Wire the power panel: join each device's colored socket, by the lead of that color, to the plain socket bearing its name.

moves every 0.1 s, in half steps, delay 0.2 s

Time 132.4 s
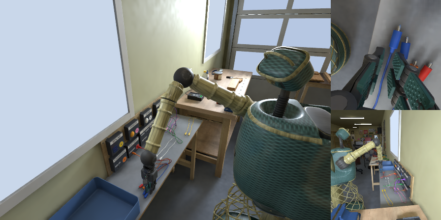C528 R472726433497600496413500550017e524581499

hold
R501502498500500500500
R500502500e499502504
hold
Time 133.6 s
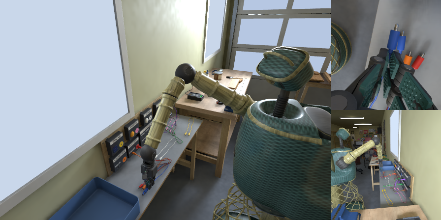C528 R472716436497600496414500552005e528574503

R526400580501526498500e573428566
R536414589501530498500e578432565
R542424595501532498500e582434562
R548434603501536498500e587438559
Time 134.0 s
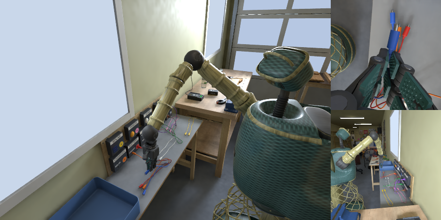C528 R476693449497600496423500564005e542558516

R550438603502538499500e590444556
R554444606502540499500e593448553
R556450607502542499500e595452547
R557452609501544498500
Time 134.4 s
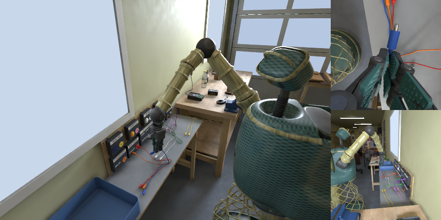C528 R485678470496600497442500581005e561545530

R558454607501544498500
R559458610502544499500
R560460608503546497500e599468531
R560462608503544497500e597476533
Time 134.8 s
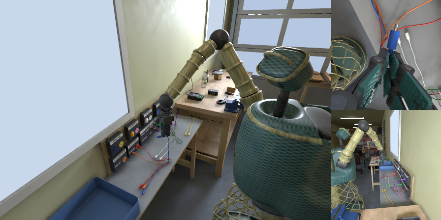C528 R497668493495600498470501595005e582536540

R560462612502544499500
R561456608501542498500
R557452601501538498500
R542458574502528499500e574488510
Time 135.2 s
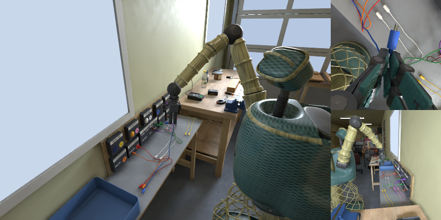C528 R510660516495600500502501600005e604530547

R526468549502518499500e548492505
R518474538503514497500e535494499
R518474534502512499500e535498501
R520474534500512500500e545520541
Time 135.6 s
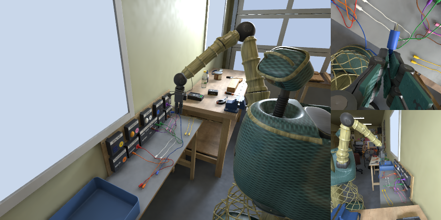C528 R520651533496600500523501597005e621528551

R520470534500512500500e553554593
R518470534500510500500e553576616
R516468533501510498500e547578606
R517466530501510498500e542576590
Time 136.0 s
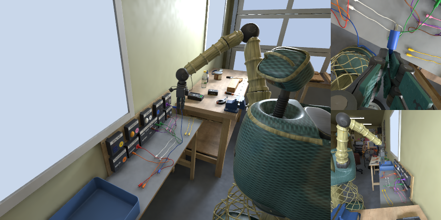C528 R524645540496600501532500595005e631532560

R515466527502510501500e536568574
R518460532502510501500e538572573
R525444546501510498500e541586576
R530430556501512498500e544596574
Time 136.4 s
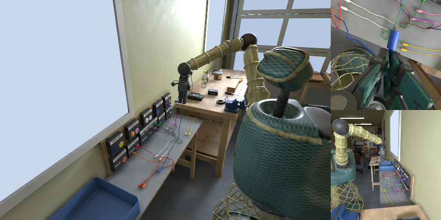C528 R528638547496600501539500592005e641549580

R532426557501510498500e534592563
R529426552501508498500e522588556
R522440539e509572544
R514462525501502498500e498548529
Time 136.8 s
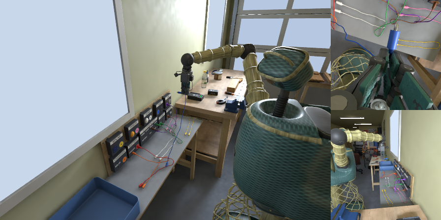C528 R534624558496600502546501589005e650568596

R505480512e496526515
hold
hold
hold
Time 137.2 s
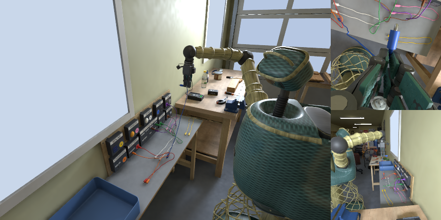C528 R538615565497600501548500588005e651580603

R501498498
hold
hold
hold
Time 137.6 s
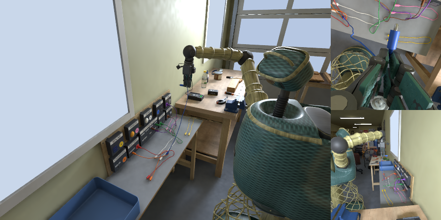C528 R538615564497600502548500588005e651580603

R499498496
hold
hold
hold
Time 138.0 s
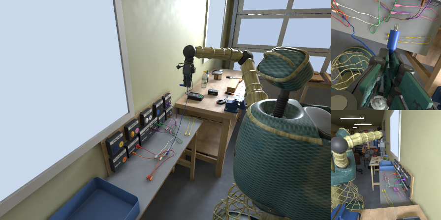C528 R538615564497600502548500588005e651580603

R500500500
hold
hold
R506498502e504512507
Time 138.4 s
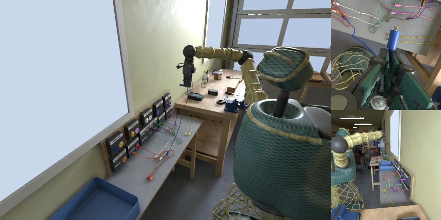C528 R538615564497600502548500588005e651580603

R515496504e508528515
R532494513e517548521
R546492521e524564527
R557490526e525578530
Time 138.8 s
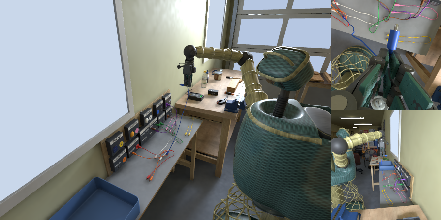C528 R539614565497600502548500588005e651582604

R561492527e525586530
R557494526e525578523
R549496524e518564517
R536496514e511544511
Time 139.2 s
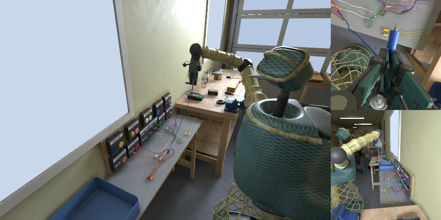C528 R550613570496600501548501588005e657599610

R521498508e507526506
Re501510502
hold
hold
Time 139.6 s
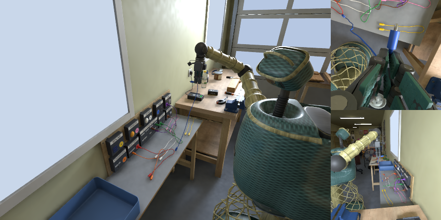C528 R558612574497600501548500588005e660609613

R501500498
hold
hold
hold
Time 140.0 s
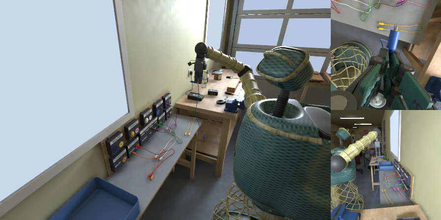C528 R559612574497600502548500588005e660610613

hold
hold
hold
hold
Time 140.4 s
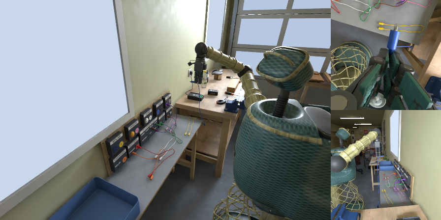C528 R559612574497600502548500588005e660610613

hold
hold
hold
hold
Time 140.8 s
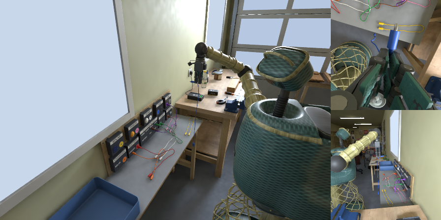C528 R559612574497600502548500588005e660610613

hold
hold
hold
hold
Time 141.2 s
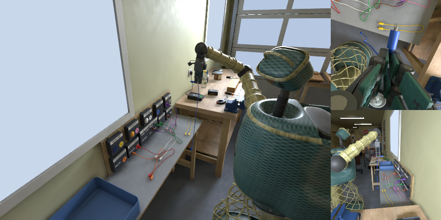C528 R559612574497600502548500588005e660610613

hold
hold
hold
hold
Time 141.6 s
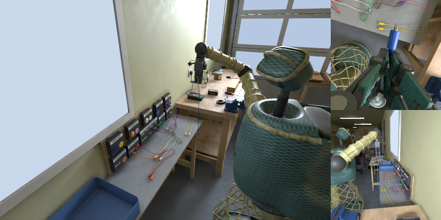C528 R559612574497600502548500588005e660610613

hold
hold
hold
hold
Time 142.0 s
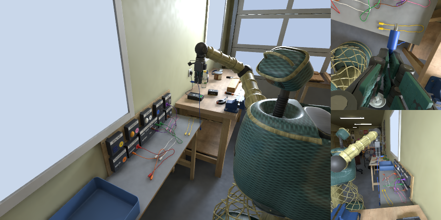C528 R559612574497600502548500588005e660610613

hold
hold
hold
hold
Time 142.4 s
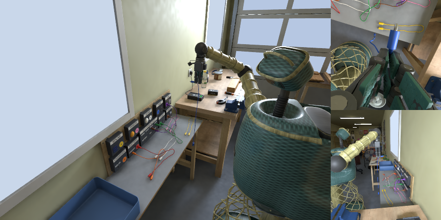C528 R559612574497600502548500588005e660610613

hold
hold
hold
hold
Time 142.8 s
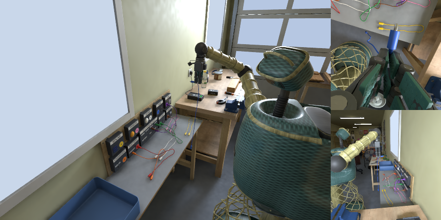C528 R559612574497600502548500588005e660610613

hold
hold
hold
hold
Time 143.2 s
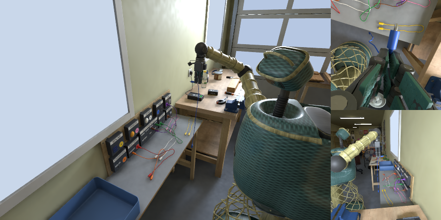C528 R559612574497600502548500588005e660610613

hold
hold
hold
hold
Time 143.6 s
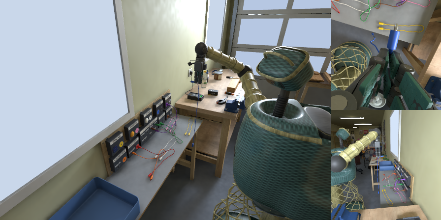C528 R559612574497600502548500588005e660610613

hold
hold
hold
hold
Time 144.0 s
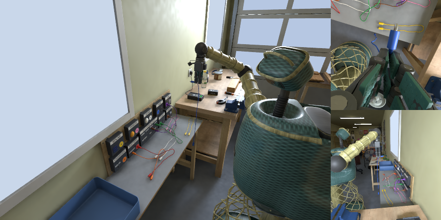C528 R559612574497600502548500588005e660610613

hold
hold
hold
hold
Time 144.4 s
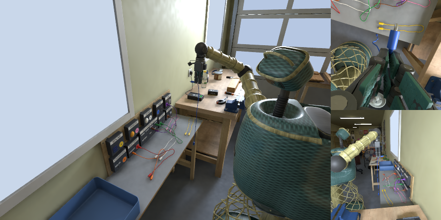C528 R559612574497600502548500588005e660610613

hold
hold
hold
hold
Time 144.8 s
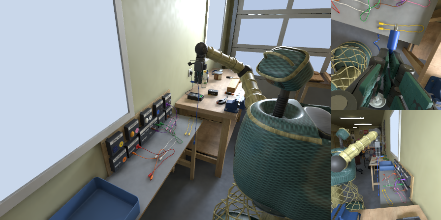C528 R559612574497600502548500588005e660610613

hold
hold
hold
hold
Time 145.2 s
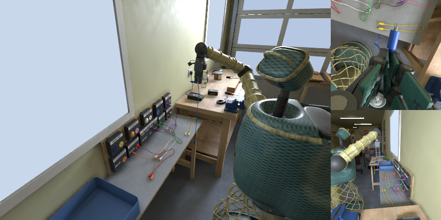C528 R559612574497600502548500588005e660610613

hold
hold
hold
hold
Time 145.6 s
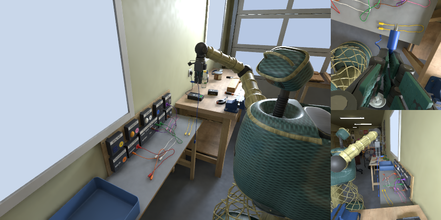C528 R559612574497600502548500588005e660610613

hold
hold
hold
hold
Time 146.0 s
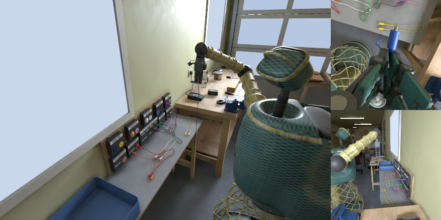C528 R559612574497600502548500588005e660610613

hold
hold
hold
hold
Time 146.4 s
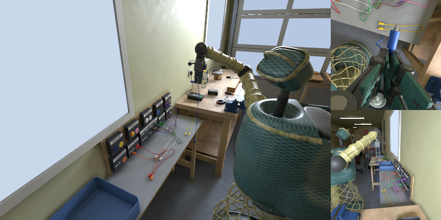C528 R559612574497600502548500588005e660610613

hold
hold
hold
hold
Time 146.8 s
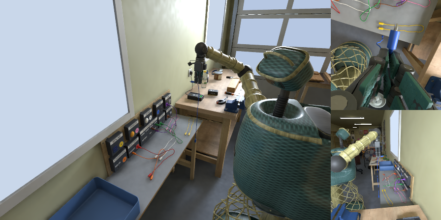C528 R559612574497600502548500588005e660610613

hold
hold
hold
hold
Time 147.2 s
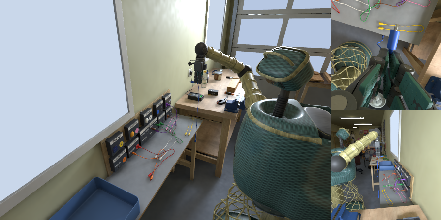C528 R559612574497600502548500588005e660610613

hold
hold
hold
hold
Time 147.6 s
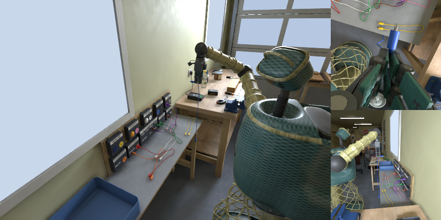C528 R559612574497600502548500588005e660610613

hold
hold
hold
hold
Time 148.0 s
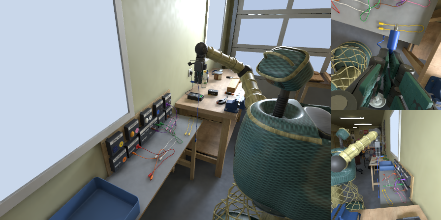C528 R559612574497600502548500588005e660610613

hold
hold
hold
R503490497503500505500
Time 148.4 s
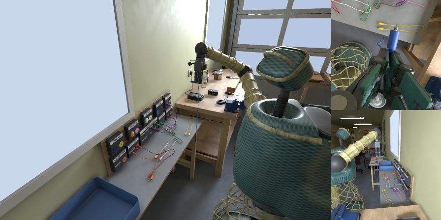C528 R559612574497600502548500588005e660610613

R506476493504500507500
R513456491507500512500e502504501
R518440488510500517500e502504501
R520426487513500522500
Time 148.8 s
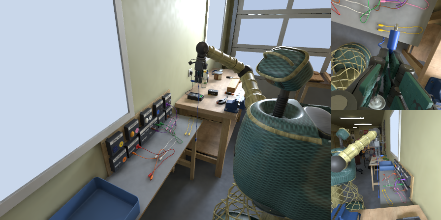C528 R559610574494600503548500588005e660610613

R518414486514500525500
R512410487513500527500e502480494
R502410484513500527500e495476495
R482424474513500522500
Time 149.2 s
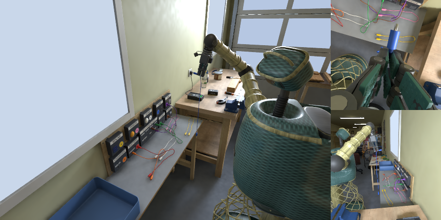C528 R563595572479597512548500588005e662608612

R463440461512500518500
R446464446508500510500
R435484436503500505500
R429498435
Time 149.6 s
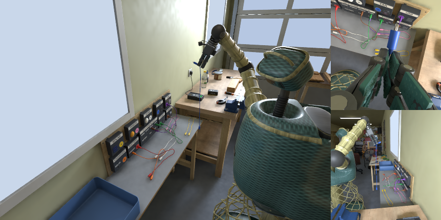C528 R560579567463591520548500588005e659600610

R428502439
R430502439e446446479
R430502437e442448478
R430504437e441448473
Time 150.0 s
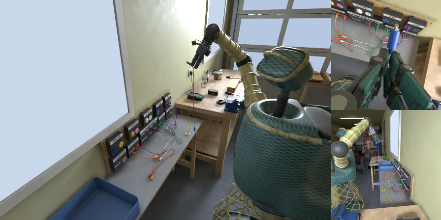C528 R546577554462590522548499587005e650585605

R430506439498500499500e441448471
R430508439e438450468
R430508437498498499500e437454466
R430512437499498498500e435458465
